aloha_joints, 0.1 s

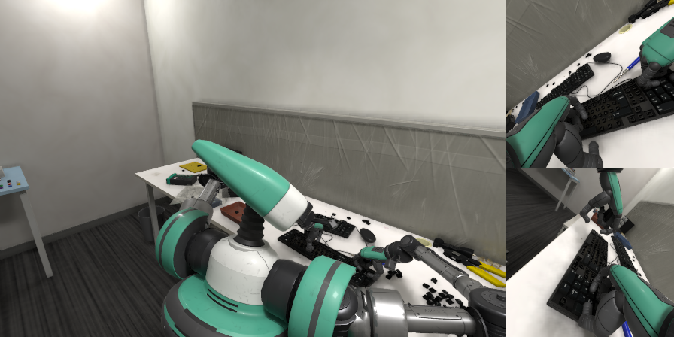R joints 122 69 -114 103 131 -47 -61, 539 -205 25, 5 14 -99, 27 95 14, 10, tips 18 29 107, 18 65 108, 7 43 74, -10 40 66, -21 39 59. L joints 136 22 -110 115 71 -73 98, 512 -22 84, 0 0 -100, -100 0 0, 28, tips 16 -17 107, 16 -76 108, 6 -43 75, -10 -40 66, -22 -39 59. Torso joints 107. Base. Camera -323 -322 702, 77 54 -33, 57 -82 -1
[2.369, 0.383, -1.924, 2.012, 1.236, -1.273, 1.710, 0.29, 0.016, -0.017, 0.107, 0.016, -0.076, 0.108, 0.006, -0.043, 0.075, -0.010, -0.040, 0.066, -0.022, -0.039, 0.059, 2.126, 1.206, -1.987, 1.802, 2.282, -0.823, -1.058, 0.10, 0.018, 0.029, 0.107, 0.018, 0.065, 0.108, 0.007, 0.043, 0.074, -0.010, 0.040, 0.066, -0.021, 0.039, 0.059, 0.107, 0.000, 0.000, 0.000]

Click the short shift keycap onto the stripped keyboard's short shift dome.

[2.369, 0.384, -1.924, 2.012, 1.236, -1.272, 1.710, 0.29, 0.016, -0.017, 0.107, 0.017, -0.075, 0.108, 0.006, -0.043, 0.074, -0.010, -0.040, 0.066, -0.021, -0.039, 0.059, 2.115, 1.197, -1.985, 1.795, 2.288, -0.813, -1.064, 0.10, 0.017, 0.030, 0.106, 0.018, 0.064, 0.108, 0.007, 0.043, 0.073, -0.010, 0.040, 0.065, -0.022, 0.039, 0.059, 0.107, 0.000, 0.000, 0.000]
